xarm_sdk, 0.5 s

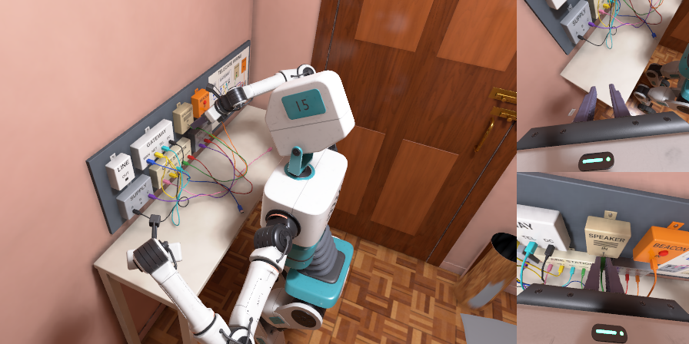R 571 -148 280, 71 1 -70, 1 -100 0, 12. L 330 419 234, 38 -45 -81, -77 -64 0, 31. Base. Camera -147 877 1117, 29 -70 -66, -90 -43 6
right.set_servo_cartesian([570.9, -147.9, 279.7, 179.8, -45.5, 0.9])
right.set_gripper_position(79)
left.set_servo_cartesian([329.9, 419.0, 233.6, -180.0, -36.0, -50.1])
left.set_gripper_position(205)
base.move(0.0, 0.0, 0.0)

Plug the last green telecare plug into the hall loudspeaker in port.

right.set_servo_cartesian([577.9, -147.8, 279.5, 179.8, -45.6, 1.0])
right.set_gripper_position(0)
left.set_servo_cartesian([330.0, 419.0, 233.6, -180.0, -36.0, -50.1])
base.move(0.1, 0.0, 0.0)
